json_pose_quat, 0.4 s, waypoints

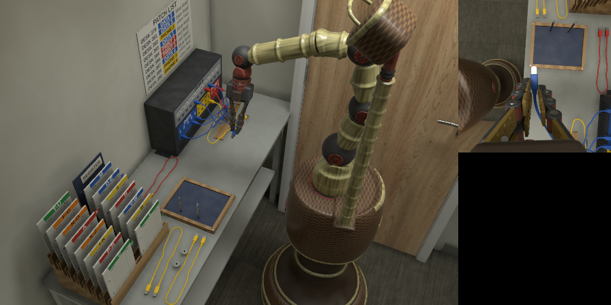R 427 8 1139, 4 25 -97, 99 -11 1, 10. Camera 165 1292 2308, 15 -69 -71, -98 -22 0
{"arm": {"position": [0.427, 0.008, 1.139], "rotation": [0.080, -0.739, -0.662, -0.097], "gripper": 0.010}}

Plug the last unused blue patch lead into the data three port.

{"arm": {"position": [0.426, 0.006, 1.139], "gripper": 0.000}}
